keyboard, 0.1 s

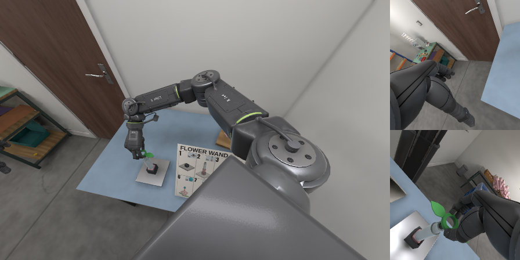R -234 512 279, -6 100 -7, -2 -7 -100, 27, tips 12 18 104, 20 58 106, 5 58 105, -8 35 47, -18 35 43. L -504 315 158, 0 100 0, 70 0 -71, 81, tips 13 10 103, 18 -89 104, 3 -90 105, -11 -90 102, -24 -88 86. Base. Head -44 51. Camera 740, 0 78 62, 100 0 0

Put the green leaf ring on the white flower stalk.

R> a1 f4 i1 q1 l1 x15
